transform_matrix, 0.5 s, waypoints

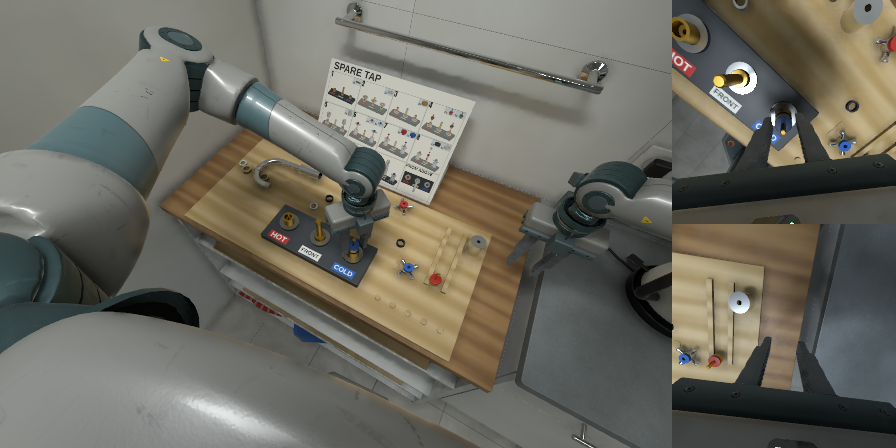R 571 -232 114, 0 0 -100, -10 -99 0, 42. L 479 142 79, 0 0 -100, 72 -70 -1, 38. Base. Head 24 56. Camera 121 28 738, 50 23 -83, 41 -91 0
right matrix: 0.995 -0.105 0.002 0.571 -0.105 -0.995 -0.001 -0.232 0.002 0.001 -1.000 0.114; gripper: 0.042
left matrix: 0.699 0.715 -0.004 0.479 0.715 -0.699 0.004 0.142 0.000 -0.006 -1.000 0.079; gripper: 0.038
base: 0.000 0.000 0.000
head: 0.423 0.983

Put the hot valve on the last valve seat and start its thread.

right matrix: 0.995 -0.105 0.003 0.571 -0.105 -0.995 -0.002 -0.231 0.003 0.001 -1.000 0.115
left matrix: 0.698 0.716 -0.003 0.482 0.716 -0.698 0.003 0.096 0.000 -0.005 -1.000 0.129
